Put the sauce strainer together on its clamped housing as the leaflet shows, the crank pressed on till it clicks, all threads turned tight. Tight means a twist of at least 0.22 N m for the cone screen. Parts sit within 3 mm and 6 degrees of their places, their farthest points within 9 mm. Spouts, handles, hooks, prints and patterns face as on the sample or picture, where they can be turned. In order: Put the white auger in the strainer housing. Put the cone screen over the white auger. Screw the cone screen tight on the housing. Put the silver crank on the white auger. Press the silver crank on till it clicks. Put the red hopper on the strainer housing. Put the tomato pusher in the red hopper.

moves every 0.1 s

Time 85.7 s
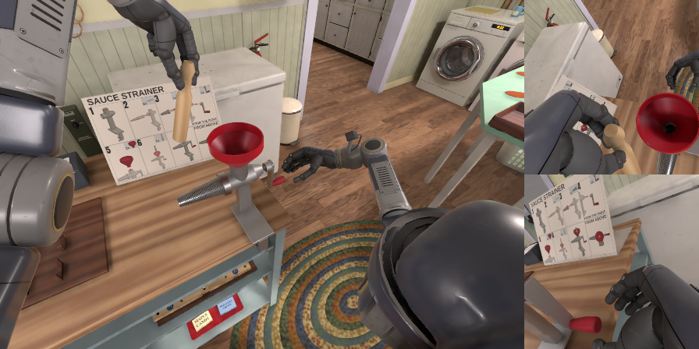C545 R524629379422547458453500588044t515517624i521576625m504576625r488577622l472579609e577617303 L466546354507598483473485405009t515466624i524440625m506443624r490457556l478459551e440546289

L541497513503513484500
L533506511503511487500
L521510509502507490500
L510510506501504494500
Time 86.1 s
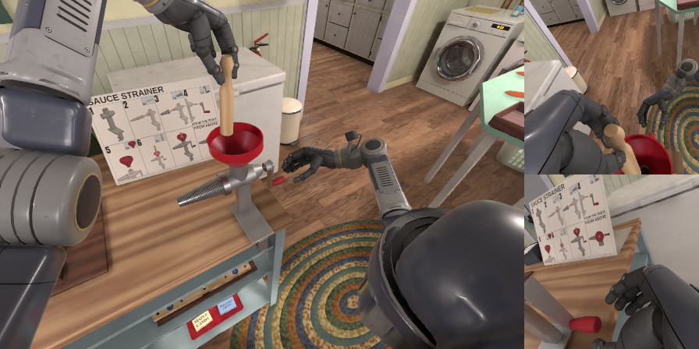C545 R523629379422547458453500588044t515517624i521576625m504576625r488577622l472579609e577617303 L484546358527595484453498412009t515466624i524440625m506443624r490457556l478459551e445548290

L504506504501502497500
hold
hold
hold
hold
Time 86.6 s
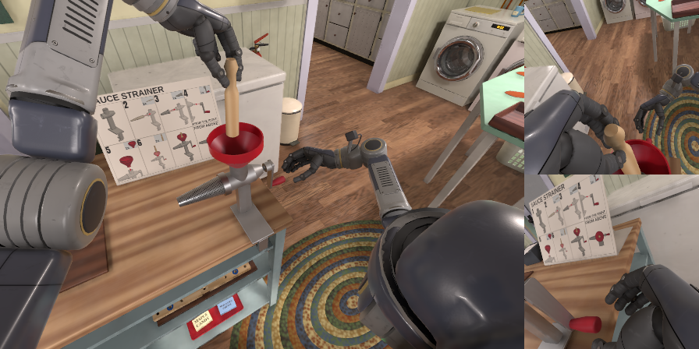C545 R524629379422547458453500588044t515517624i521576625m504576625r488577622l472579609e577617303 L485547359529594484451501413009t515466624i524440625m506443624r490457556l478459551e445550290

L500502503i497513495m500507497
L500502504
hold
L501501503
hold
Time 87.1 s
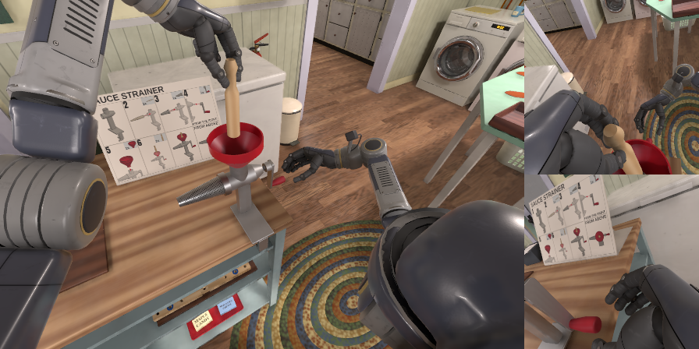C545 R524629379422547458453500588044t515517624i521576625m504576625r488577622l472579609e577617303 L485548359529594484451500413010t515466624i524439625m506443625r490457556l478459551e445550290

hold
L500508501501500499500
L500516500502500498500
L499524499503500498500
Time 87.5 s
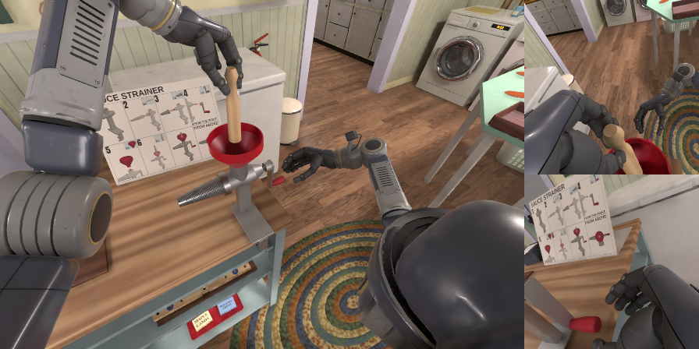C545 R524629379422547458453500588044t515517624i521576625m504576625r488577622l472579609e577617303 L485552358531594487452503413010t515466624i524439625m506443625r490457556l478459551e444556291

L499529499503500498500e487542498
L500531500e489535497
L501529501
L501524502
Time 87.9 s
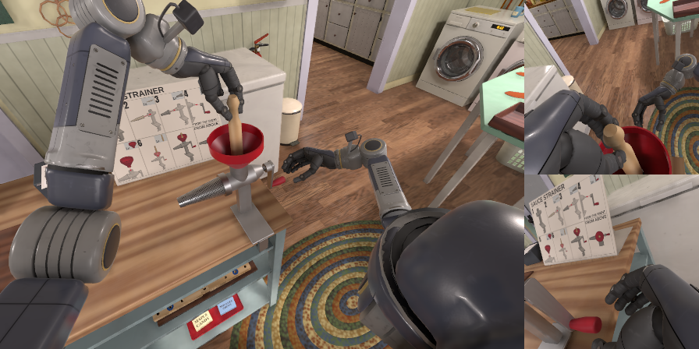C545 R524630379422547458453500588044t515517624i521576625m504576625r488577622l472579609e577618303 L485565358532594489452506413010t515466624i524439625m506443625r490457556l478459551e441572290

L501519502
L501516502501501500500
L500516502502501501500
L500516502503500502500
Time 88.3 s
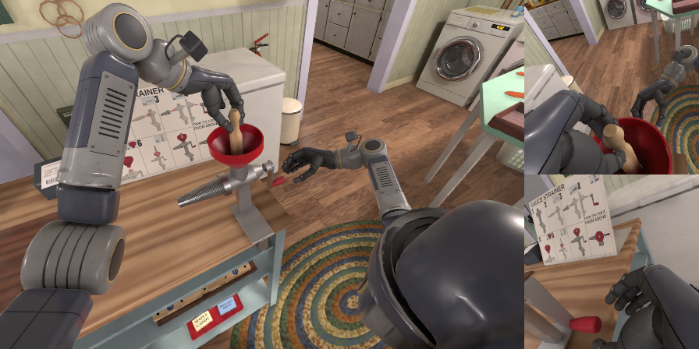C545 R524630379422547458453500588044t515517624i521576625m504576625r488577622l472579609e577618303 L485572358531595491451508413010t515465624i524439625m506443625r490457556l478459551e440578289

L501516502503500502500
L500513502
L499509503500500500500
L500506503
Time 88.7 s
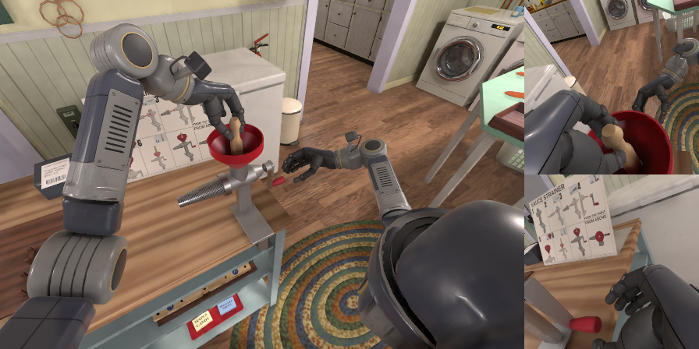C545 R524630379422547458453500588044t515517624i521576625m504576625r488577622l472579609e577618303 L485577358530595493451509413009t515465624i524439625m506443625r490457556l478459551e439583287

L500505502499500499500t501485495i498511497m500505498
Lt500495498i499504499m500502499
Lt500501500i500499500m500499500
Lt500502500i500498500m500498500
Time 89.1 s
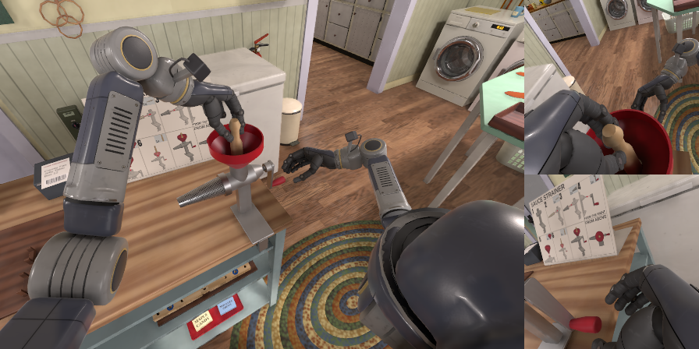C545 R524630379422547458453500588044t515517624i521576625m504576625r488577622l472579609e577617303 L485577358531595492451509413012t515467624i524438626m506442625r490457556l478459551e439583287

Lt500503500i500497500m500496500
Lt500504500i500496500m500495500
Lt500511500i500490499m500487500r500500503l500500503
Lt500509500i500492499r500501504l500501503
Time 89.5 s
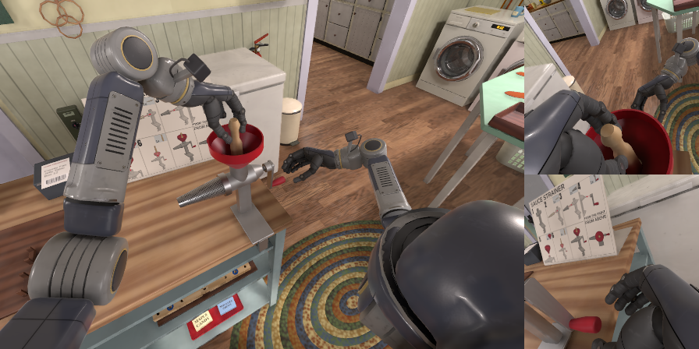C545 R524630379422547458453500588044t515517624i521576625m504576625r488577622l472579609e577618303 L485577358531595492451509413028t515475624i524430625m506432625r490458558l478459552e439583287

Li500495500r500502507l501502506
Lr500501504l500501503
Lr500499503l500500503
Lm500500501r500500502l500500502
Lr500500502
hold
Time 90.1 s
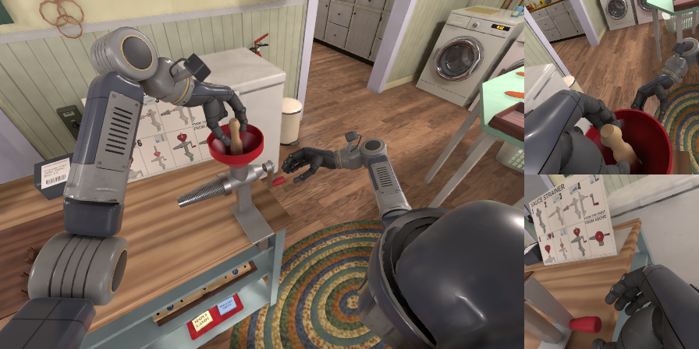C545 R524630379422547458453500588044t515517624i521576625m504576625r488577622l472579609e577618303 L485577358531595492451509413036t515479624i524428626m507428626r490459565l478460558e439583287

Lr500501501l501500501
Lr500501501
Lr500501501
Ll500501501
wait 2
L500498502t500505501i500495500m500495500
L499493502
L498486502
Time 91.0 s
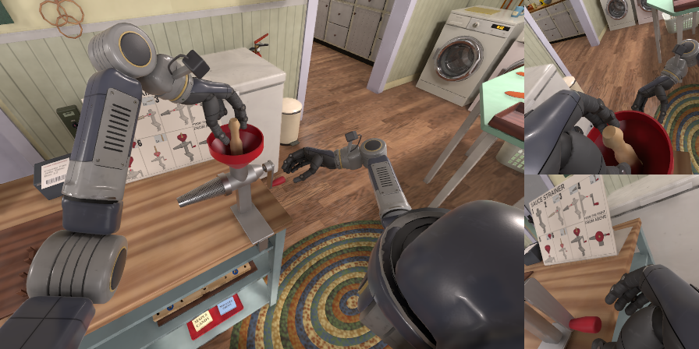C545 R524630379422547458453500588044t515517624i521576625m504576625r488577622l472579609e577618303 L485575358531595492451509413043t515482625i524424626m507424626r490460566l478461560e439582288

L496481502t500502500
L492476501
L488474498
L481477492
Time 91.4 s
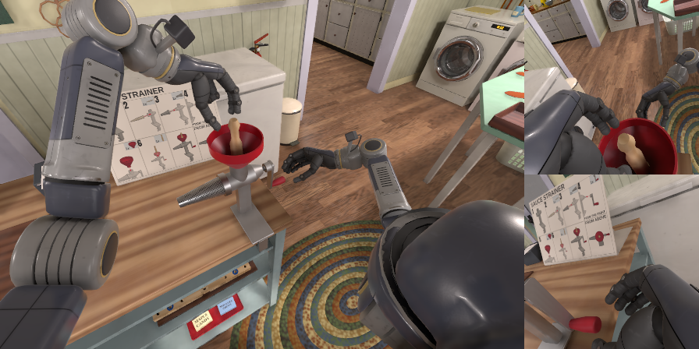C545 R524630379422547458453500588044t515517624i521576625m504576625r488577622l472579609e577618303 L481565357531595492451509413046t515484625i524423626m507423626r490460566l478461560e438574289

L474482486
L471487483
L473491483
L480496487
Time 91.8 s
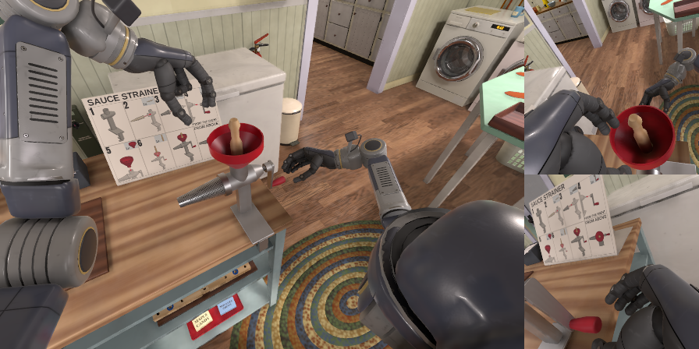C545 R524630379422547458453500588044t515517624i521576625m504576625r488577622l472579609e577618303 L469558349531595493451509413046t515484625i524423626m507423626r490460566l478461560e432574288

L488498493
L495500498
hold
hold
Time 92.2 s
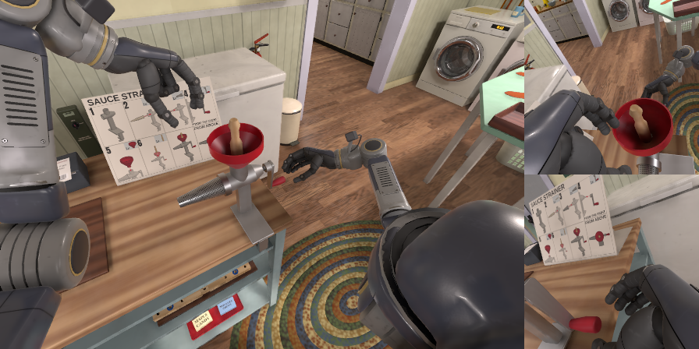C545 R524630379422547458453500588044t515517624i521576625m504576625r488577622l472579609e577617303 L465557347531595492451509413046t515484625i524423626m507423626r490460566l478461560e430574287

R503501502t500496500i500504500m500504500r500504500l500504500 L500501502
R507500503t500492500i500508500m500508500r500508500l501506500
R513499504
R517498504l501503500
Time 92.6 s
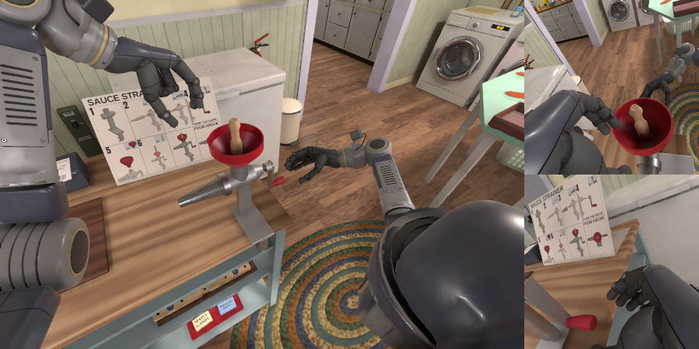C545 R528629380422547458453500588058t515510624i521584626m504584625r488584622l473585609e578617304 L465557347531595492451509413046t515484625i524423626m507423626r490460566l478461560e430574287

R522497505l500503500
R525497506 L501501502
R524497506
R519498505
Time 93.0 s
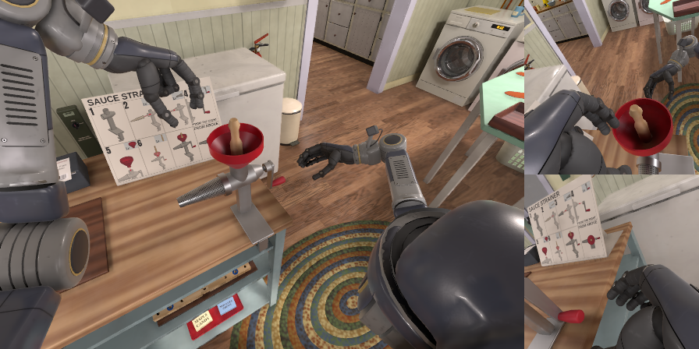C545 R538627382422547458453500588060t515509624i521584625m504584625r488585622l473587609e581613306 L465557347531595492451509413046t515484625i524423626m507423626r490460566l478461560e429574287

R514499504
R508500503
R504500503
hold
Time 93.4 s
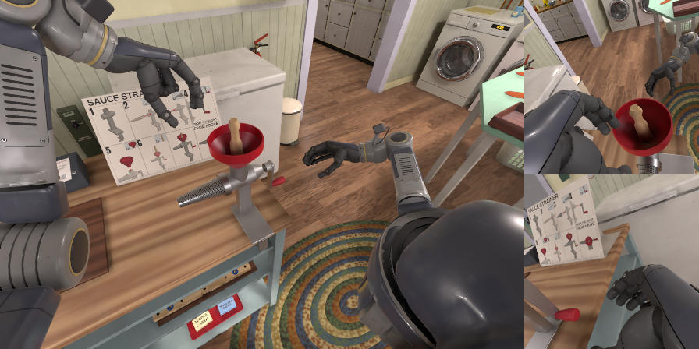C545 R541626382422547458453500588060t515509624i521584625m504584625r488585622l473587609e582611307 L465557347531595492451509413046t515484625i524423626m507423626r490460566l478461560e429574287

hold
hold
hold
hold
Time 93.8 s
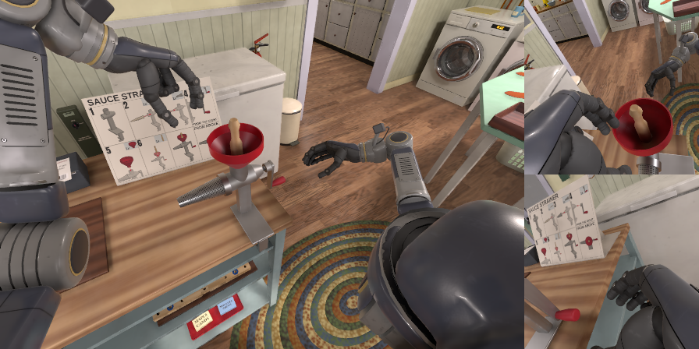C545 R541626382422547458453500588060t515509624i521584625m504584625r488585622l473587609e582611307 L465557347531595492451509413046t515484625i524423626m507423626r490460566l478461560e429574287

hold
hold
hold
hold
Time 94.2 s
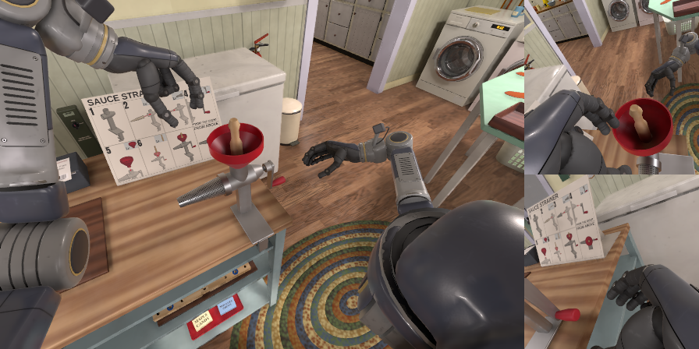C545 R541626382422547458453500588060t515509624i521584625m504584625r488585622l473587609e582611307 L465557347531595492451509413046t515484625i524423626m507423626r490460566l478461560e429574287

done
